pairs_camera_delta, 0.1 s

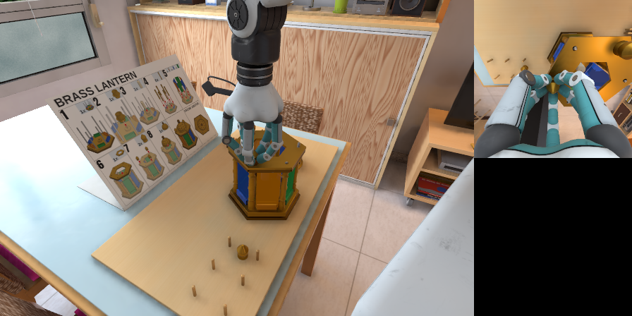R 31 -8 536, 1 82 58, 100 -6 6, 19, tips 0 -17 146, 16 -6 147, 10 14 146, -10 15 146, -17 -6 146. Camera 488, -1 -82 -58

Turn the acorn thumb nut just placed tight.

position x=+0 y=+0 z=+0 rotation rx=+0.4 ry=+22.1 rz=+15.5 grip=+1 thumb thumb_x=+0 thumb_y=-1 thumb_z=+0 index index_x=+1 index_y=+0 index_z=+0 middle middle_x=+0 middle_y=+1 middle_z=+0 ring ring_x=+0 ring_y=+1 ring_z=+0 little little_x=-1 little_y=+0 little_z=+0
